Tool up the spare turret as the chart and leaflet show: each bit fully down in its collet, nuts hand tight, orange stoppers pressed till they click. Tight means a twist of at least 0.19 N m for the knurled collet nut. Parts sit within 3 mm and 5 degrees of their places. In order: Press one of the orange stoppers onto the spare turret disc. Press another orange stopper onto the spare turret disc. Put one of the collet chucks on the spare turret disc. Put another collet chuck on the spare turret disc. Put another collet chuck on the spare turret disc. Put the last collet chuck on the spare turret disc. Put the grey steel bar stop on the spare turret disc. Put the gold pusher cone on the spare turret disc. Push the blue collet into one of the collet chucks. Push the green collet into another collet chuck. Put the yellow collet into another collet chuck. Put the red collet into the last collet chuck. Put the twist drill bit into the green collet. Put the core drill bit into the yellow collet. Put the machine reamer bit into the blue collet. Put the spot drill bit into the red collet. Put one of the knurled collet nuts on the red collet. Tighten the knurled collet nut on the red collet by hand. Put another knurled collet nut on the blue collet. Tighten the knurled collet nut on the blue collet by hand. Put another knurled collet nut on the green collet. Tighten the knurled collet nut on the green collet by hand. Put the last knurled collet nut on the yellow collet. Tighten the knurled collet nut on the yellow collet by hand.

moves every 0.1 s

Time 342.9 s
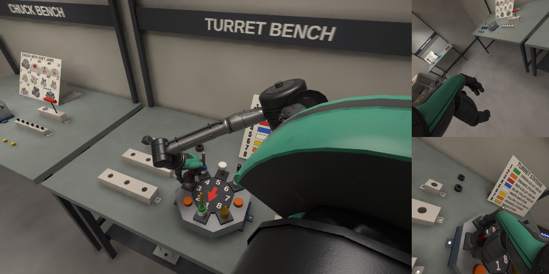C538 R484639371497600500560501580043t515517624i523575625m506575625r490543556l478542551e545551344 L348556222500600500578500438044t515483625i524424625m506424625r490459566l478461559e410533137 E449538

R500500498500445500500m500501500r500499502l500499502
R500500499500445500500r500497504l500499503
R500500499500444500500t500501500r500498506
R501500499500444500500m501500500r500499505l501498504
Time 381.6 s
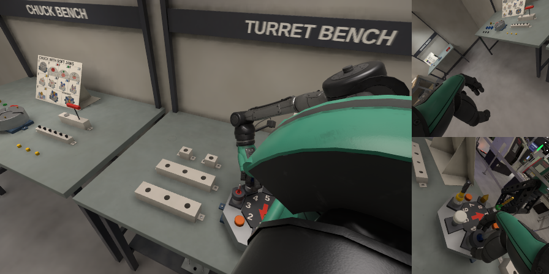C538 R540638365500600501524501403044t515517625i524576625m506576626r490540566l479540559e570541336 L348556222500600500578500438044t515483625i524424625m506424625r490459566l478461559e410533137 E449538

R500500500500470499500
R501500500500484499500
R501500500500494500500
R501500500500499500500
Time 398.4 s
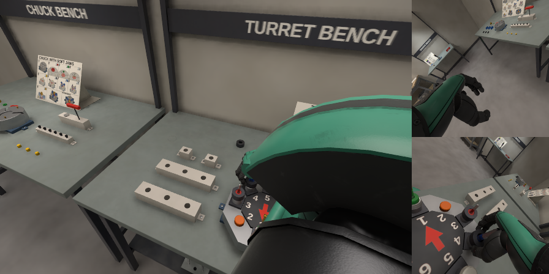C538 R540638365502600498400502505034t515521624i524570625m506571625r491540558l479539553e594534313 L348556222500600500578500438044t515483625i524424625m506424625r490459566l478461559e410533137 E449538

R500499500501529501500i498491498r499501499l500501499
R499499500501516500500
hold
Rr500501499l500501499
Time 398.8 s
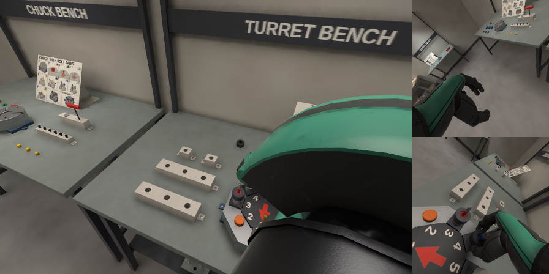C538 R540639365501600498408502540034t515521624i524570625m506571625r490541557l479540552e596531310 L348556222500600500578500438044t515483625i524424625m506424625r490459566l478461559e410533137 E449538

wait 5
R499499500
hold
hold
R499499500500499500500t501515497i499493499m500493498r500501500
R499499500500496500500t500505499i500498499m500498499
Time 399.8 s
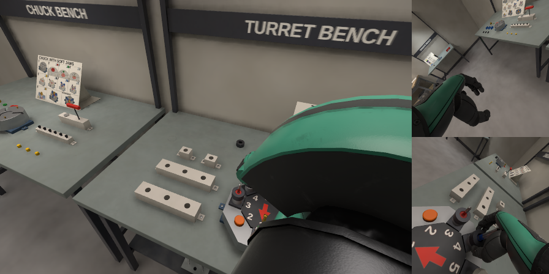C538 R539638365501600498408502540034t515521624i524570625m506570625r490542556l478541551e595531310 L348556222500600500578500438044t515483625i524424625m506424625r490459566l478461559e410533137 E449538

R499499500500491500500t500499500i500501500m500501500r500499500
R500499499500485500500t500499500i500502500r500499500
R500499499500471500500t500499500i500502500m500502500
R500500499499458499500t500499500i500503500m500503500
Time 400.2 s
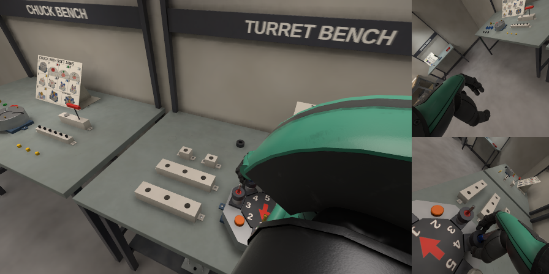C538 R539638365501600499401501516039t516518624i524572625m506572625r490542556l478541551e595534312 L348556222500600500578500438044t515483625i524424625m506424625r490459566l478461559e410533137 E449538

R500500500499451499500t500498500i500503500m500503500
R501500500499449500500t499498500
R501500500499449500500
R501500500499449500500t499500500i500501500m500501500r500499502l500499501
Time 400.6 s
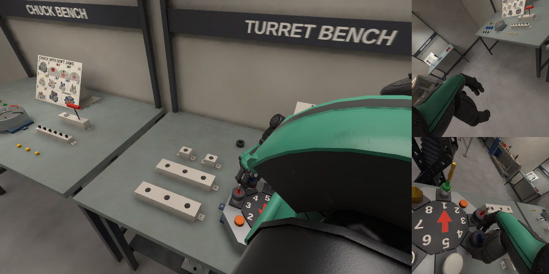C538 R539638365502600500415502447044t515516624i524575625m506575625r490542556l478541551e586538323 L348556222500600500578500438044t515483625i524424625m506424625r490459566l478461559e410533136 E449538

R501500500499449499500t500501500r500499506l500499503
R501500499499450499500i500501500l501498504
R501500499499450499500t500501500l501499506
R501500500499449499500r500500502
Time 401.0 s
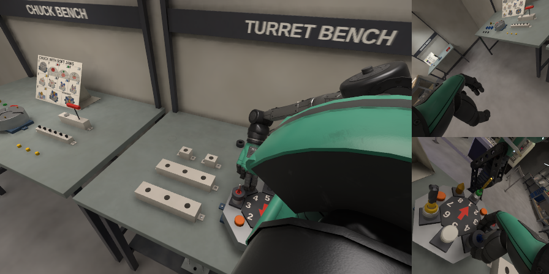C538 R540638365501600501471501404044t515517624i524576625m506576625r490541562l479539555e575540332 L348556222500600500578500438044t515483625i524424625m506424625r490459566l478461559e410533137 E449538

R501500501499449499500r500500502
R501500501499451499500r500500502
R501500500500459499500r500500502l500500501
R500500500500470499500r500500502l500500501
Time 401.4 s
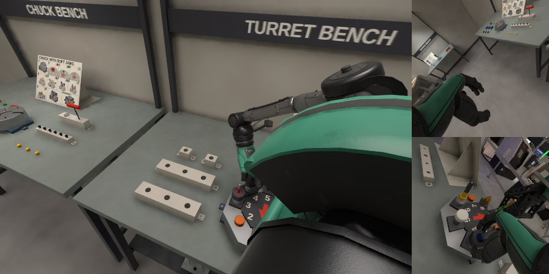C538 R540638365500600502538501407044t515517624i524576625m506576625r490541564l479539558e570541336 L348556222500600500578500438044t515483625i524424625m506424625r490459566l478461559e410533136 E449538

R500500500500484499500l500500501
hold
hold
R500500500500500500500
Rt500503500i500498500m501497500
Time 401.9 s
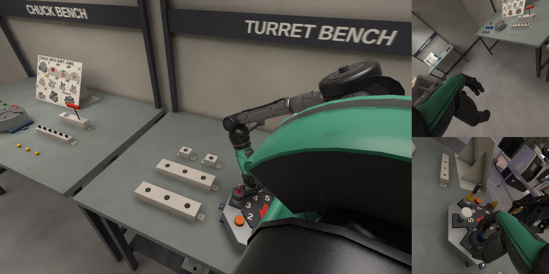C538 R540638365501600502551501414044t515517624i524576625m506576625r490541565l479539559e569541336 L348556222500600500578500438044t515483625i524424625m506424625r490459566l478461559e410533137 E449538

R500500499500502500500t500505500i500495500m501495500
R501500499500505500500t500505500m500495500
R501500500500509500500t499500500i500496500m500495500
R501500500500515500500i500495500m500498500
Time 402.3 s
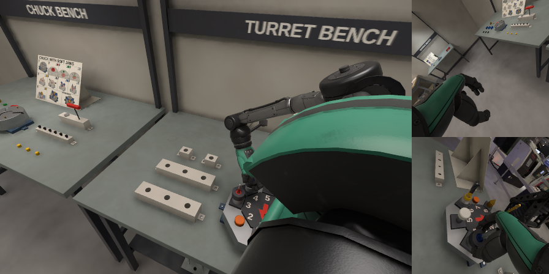C538 R540638365501600501542501409038t514518625i524571625m506571626r490541565l479539559e569541336 L348556222500600500578500438044t515483625i524424625m506424625r490459566l478461559e410533137 E449538

R500500499501529500500t501503499i499500500
R499500499501542500500t502511498i499498499m500496498r500500499
R499500500500549500500t502518497i499495499m499493498r500500497l500500497
R500500500500550501500t503521496i499491498m499491497l501500497
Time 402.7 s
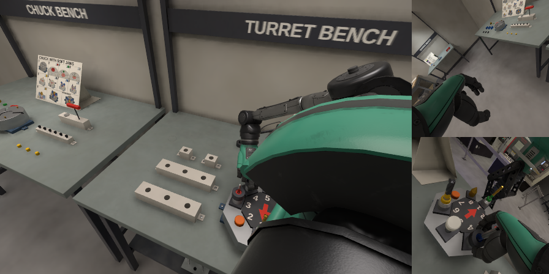C538 R540638365502600501484501401035t513521624i524571625m506570625r490541564l479539558e572541334 L348556221500600500578500438044t515483625i524424625m506424625r490459566l478461559e410533136 E449538

R501500499501551501500r500500497
R501500499501551500500i499490498m500491497r500500497l501501498e527496479 Le500499500
R500500499500550500500l501501498
R500500498501550501500r500500497l500500498
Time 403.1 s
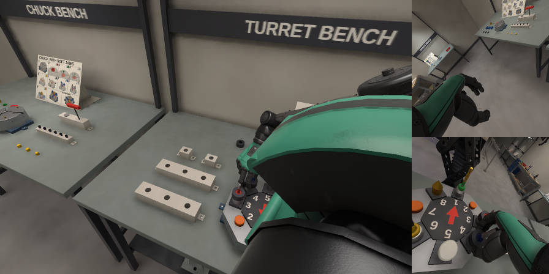C538 R539638365503600500422502437034t513521624i524570625m506569625r490541560l479540555e582539327 L348556222500600500578500438044t515483625i524424625m506424625r490459566l478461559e410532137 E449538

R500500498501551501500i499491498l500500498
R500500498501551500500t505520495r499501497l500500498
R500500498501550500500
R500500498501549501500l500501498
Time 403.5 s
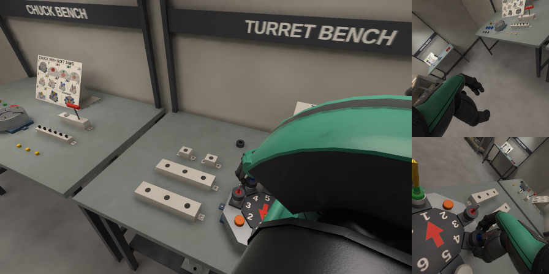C538 R539638366502600499400502505034t513521624i524570625m506569625r490541558l479540553e593535315 L348556221500600500578500438044t515483625i524424625m506424625r490459566l478461559e410532136 E449538

R499500498501540501500
R499500498501529500500r500501498
R499500498500516500500
hold
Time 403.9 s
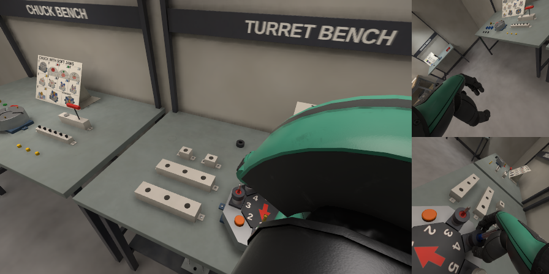C538 R540638366501600498409502540034t513521624i524570625m506569625r490542556l478541551e596531311 L348556221500600500578500438044t515483625i524424625m506424625r490459566l478461559e410532136 E449538

hold
hold
R499500498500498500500t503510498i499495499m500496499
R499500498500495500500t499500500i500499500m500499500
R499500498500490500500t500499500i500501500m500501500
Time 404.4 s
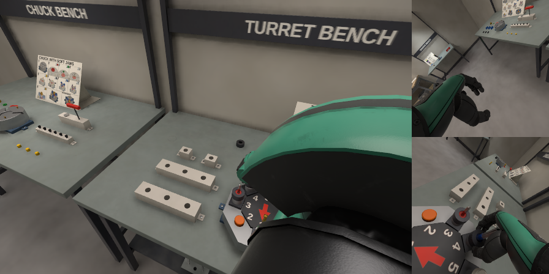C538 R540638366501600498408501538035t513520624i524570625m506570625r490542556l478541551e596531310 L348556221500600500578500438044t515483625i524424625m506424625r490459566l478461559e410532136 E449538

R499500498500484500500t500499500i500502500m500502500
R500500498500470499500t500499500i500502500m500502500
R500500499500457499500t500498500i500503500m500502500
R500500500499451500500t500497500i500503500m500503500
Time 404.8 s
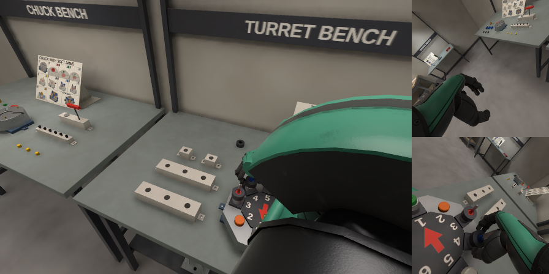C538 R539638365502600499400502499040t513518624i524573625m506572625r490542556l478541551e594536314 L348556222500600500578500438044t515483625i524424625m506424625r490459566l478461559e410532137 E449538

R500500500499450500500
R500500500499449500500t501500500r500498502l500499502
R500500500499449500500i500501500m500501500r500498506l500499505
R500499500499449500500t502502500r500499505l500499504
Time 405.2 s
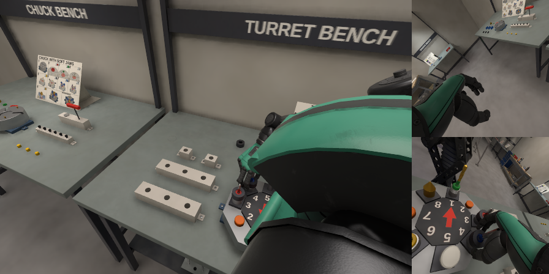C538 R540639365502600500420501440044t513516624i524575625m506575625r490541557l478540552e583539326 L348556221500600500578500438044t515483625i524424625m506424625r490459566l478461559e410532136 E449538

R501499500499449499500m500501500r500500503
R501500500499449499500r500500502l500500502
R500500500499450499500r500500502
R500500500500450499500r500500502
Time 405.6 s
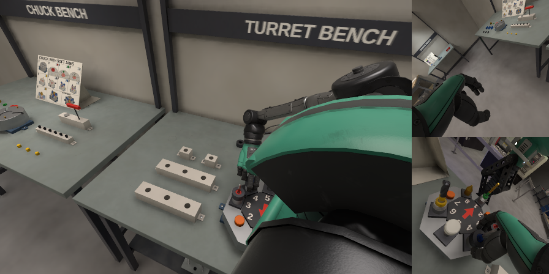C538 R540638365501600501489501401044t515518624i524576625m506576626r490540562l478540556e573540334 L348556221500600500578500438044t515483625i524424625m506424625r490459566l478461559e410532136 E449538

R500500500500451499500r500500502l501500502
R500500500500459499500r500500502
R500500500500470499500r500500502
R500500500500483500500r500500502l500500501
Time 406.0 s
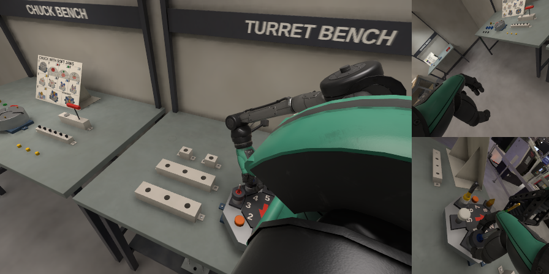C538 R540638365500600502546501411044t515518624i524576625m506576626r490540565l479540558e570541336 L348556221500600500578500438044t515483625i524424625m506424625r490459566l478461559e410532137 E449538

hold
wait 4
R501500500
hold
hold
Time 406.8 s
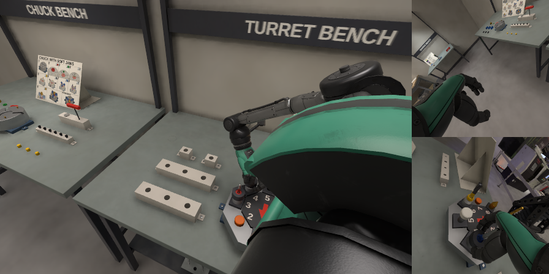C538 R540639365500600502550501414044t515518624i524576625m506576626r490540566l478540559e569541336 L348556221500600500578500438044t515483625i524424625m506424625r490459566l478461559e410532137 E449538

R500500500
hold
Rt500503500i500497500m500497500
R500500500500502500500t500505500i500495500m500495500
R500500500500505500500i500495500m500495500
R500500500500509500500t500499500i500495500m500495500
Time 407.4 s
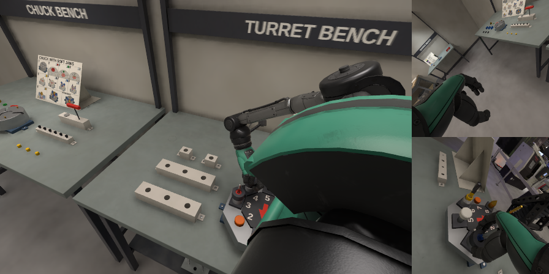C538 R540639365500600502546501411037t515519625i524571625m506572626r490540566l478540559e569541336 L348556221500600500578500438044t515483625i524424625m506424625r490459566l478461559e410532136 E449538

R500500499500514500500i500495500m500499500
R500500499500527500500t501507499i499497500m500496499
R500500500500539500500t502523495i498492498m500490496r500500498l501500498
R500500500500542500500t504536489i498487496m499484494r500500497
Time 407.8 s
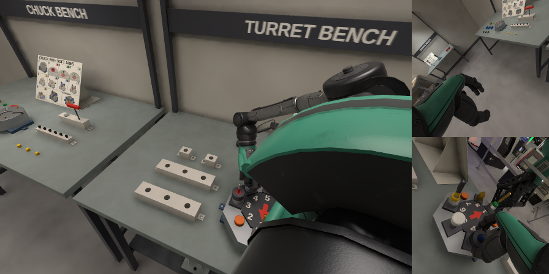C538 R540639365501600501513501401035t514520624i524569626m506571625r490540566l479540559e571541336 L348556222500600500578500438044t515483625i524424625m506424625r490459566l478461559e410532137 E449538

R499500500501538500500t504538487i498484495m499483493l501500497
R500499500501530500500t504538486i498482494m499482493r500500497
R500499499500523501500t504537487m500481493r500500497l500500498
R499499499500519501500t504530491i498486496m500485495l500500498
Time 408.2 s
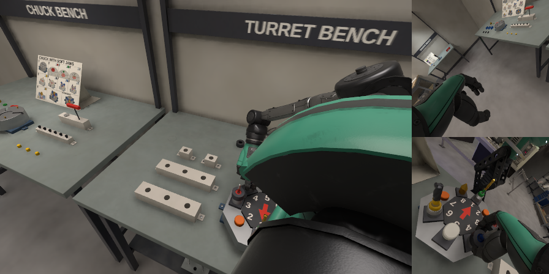C538 R540639365502600500465501406033t514522624i524568625m505570625r490540561l479540555e575540333 L348556221500600500578500438044t515483625i524424625m506424625r490459566l478461559e410532137 E449538

R499499500500519500500t504527493i498488497m501487496r500500497l500500498
R499500500501519500500t504527492l500501498
R500500500501518500500r500501497l500501498e511499491
R500500500500518500500l500501498
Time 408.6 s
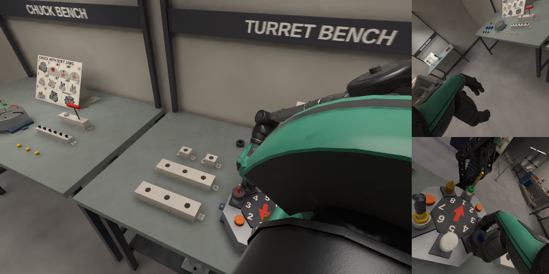C538 R540638365502600500441502419034t515521624i525569625m507571625r490540558l479541553e579538330 L348555221500600500578500438044t515483625i524424625m506424625r490459566l478461559e410532137 E449538

R500500500500519500500m499486495r500501498l500501498
R500500500501519500500t503529491i497486496m499485495r500501498
R500500500501518500500t503527492i498487496m499486495l500501499e513499488 Le500499500
R500500500500518501500r499501499
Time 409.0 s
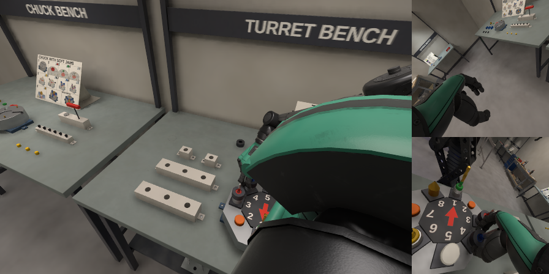C538 R540638365503600500424502435033t514522624i524569625m506571625r490541556l478542551e583538326 L348555221500600500578500438044t515483625i524424625m506424625r490459566l478461559e410532137 E449538

R500500500500519501500r499502499
R500500500501519500500
R500500500501518500500
R500499500500518500500
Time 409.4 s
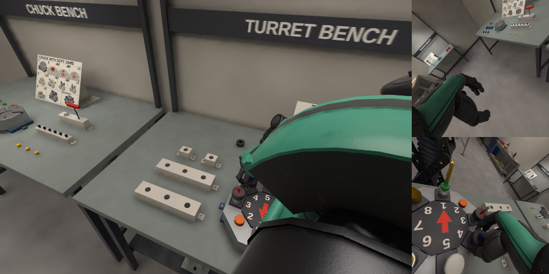C538 R540638365502600500408501461033t514521624i525569625m506570625r490543556l478542551e588537321 L348555221500600500578500438044t515483625i524424625m506424625r490459566l478461559e410532137 E449538

R500500500500519500500
R500500500500519500500
R500499500501519500500
R500500501501518500500
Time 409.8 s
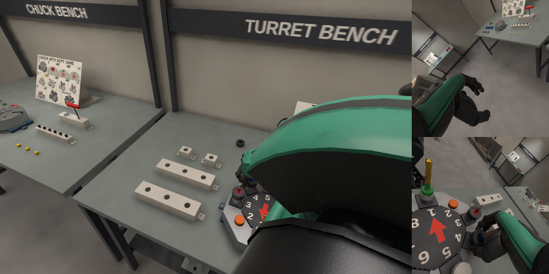C538 R540638365502600499401502488033t514521624i525569625m506570625r490543556l478542551e591535317 L348555221500600500578500438044t515483625i524424625m506424625r490459566l478461559e410532137 E449538

R500500501500518500500e509498488
R500499500500519500500
R500499500500519500500
R500500500501519500500
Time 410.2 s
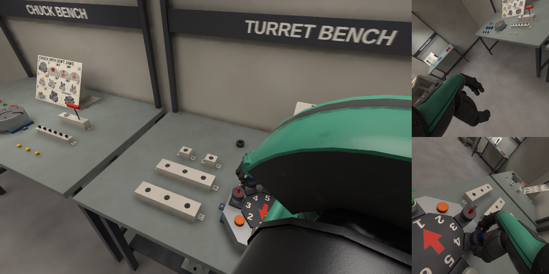C538 R540639365501600498401502514033t515521624i525569625m506570625r490543556l478542551e594535312 L348556221500600500578500438044t515483625i524424625m506424625r490459566l478461559e410532136 E449538

R500499501501518500500
R500499501500518500500
R500499501500517500500
R500499501500511500500
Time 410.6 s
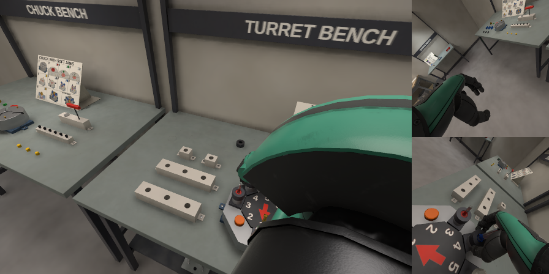C538 R540639365501600498408502539033t515521624i525569625m506570625r490543556l478542551e596532310 L348556221500600500578500438044t515483625i524424625m506424625r490459566l478461559e410532137 E449538

hold
R500499500500501500500
Rt504531491i497485496m500485495
Rt504532489i497484495m500484494
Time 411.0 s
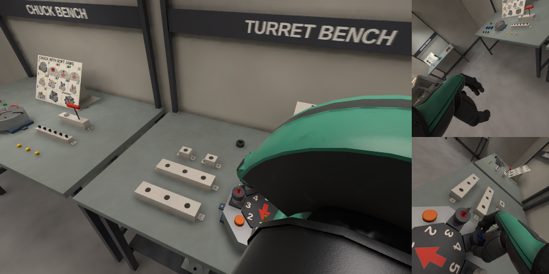C538 R540639365501600498408502540033t515522624i525569625m506570625r490543556l478542551e596531310 L348556221500600500578500438044t515483625i524424625m506424625r490459566l478461559e410532137 E449538

Rt502522494i498489497m500489496
R500499500500498500500t500508499i499496499m500496499
R500500500500495500500t500499500i500501500m500501500
R500500500500491500500t500499500i500501500m500501500
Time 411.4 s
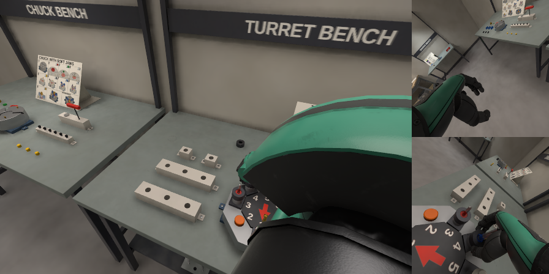C538 R540639365501600498407501536037t516519625i525570625m505571626r490543556l478542551e596532310 L348556221500600500578500438044t515483625i524424625m506424625r490459566l478461559e410532137 E449538

R500500500500484499500t499499500i500502500m500502500
R500500499500469499500t499498500i500502500m500502500
R501500499499455500500t499496500i500505500m500505500r500499501l500499501
R501500499499448500500t500497500m500504500r500499502l500500503
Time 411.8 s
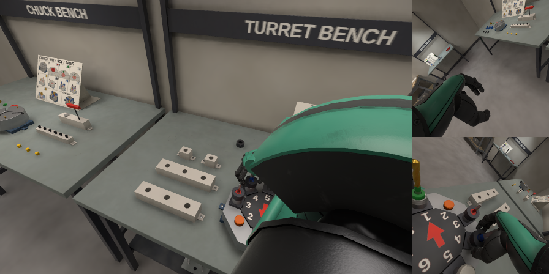C538 R540639365502600499400502497041t515517625i525573625m505574626r490543556l478542551e593536314 L348556222500600500578500438044t515483625i524424625m506424625r490459566l478461559e410532137 E449538

R500500500499447500500t500499500i499503500m501502500r500498506l500499504
R500500500499447500500t500501500r500499504l501498506
R500499500499447500500r501497504
R500499499499446499500r500499505l501499502
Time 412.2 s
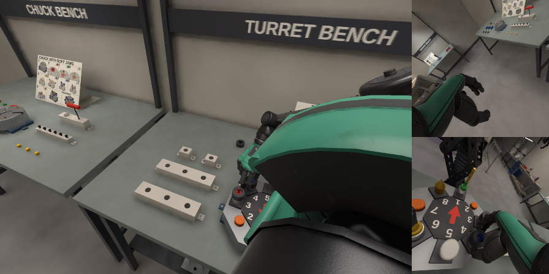C538 R540639365501600501437502422044t515517625i524576625m506576626r490540562l478539557e583539327 L348556221500600500578500438044t515483625i524424625m506424625r490459566l478461559e410532136 E449538

R500499499499446499500t500501500l500500502
R500500500499447499500
R501500500499449499500
R501500500499457499500r500500501
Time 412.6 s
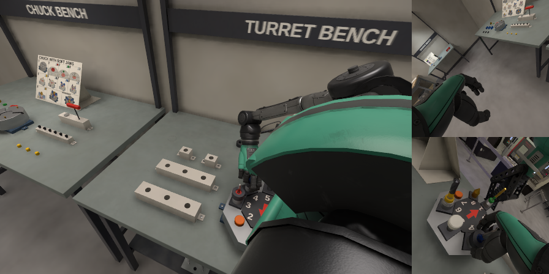C538 R540638365501600502507501400044t515517625i524576625m506576626r490540565l478540559e572540334 L348556221500600500578500438044t515483625i524424625m506424625r490459566l478461559e410532136 E449538

R500500500499468499500
R500500500500483499500l501499501
R500500500500494499500
hold
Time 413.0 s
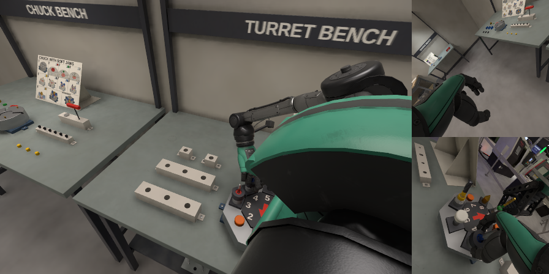C538 R540638365501600502528501404044t515517625i524576625m506576626r490540566l479539560e570541336 L348556221500600500578500438044t515483625i524424625m506424625r490459566l478461559e410532137 E449538

hold
R500500500500502500500t500503500i500497500m500497500
R500500500500505500500t500506500i500495500m500494500
R500500499500509500500i500495500
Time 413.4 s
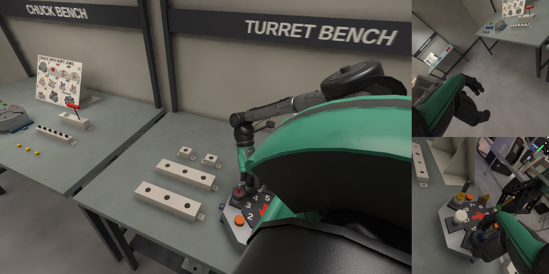C538 R540639365501600501525501403040t515519625i524573625m506573626r490540566l479539560e570541336 L348556221500600500578500438044t515483625i524424625m506424625r490459566l478461559e410532137 E449538

R501500499500512500500t500500499i500495500m500494500
R501500499500515500500i500495500m500500499
R500500500500518500500t501508499i500498500m500496499
R500500500501519500500t502523495i499493498m499491496r500501498l500501498
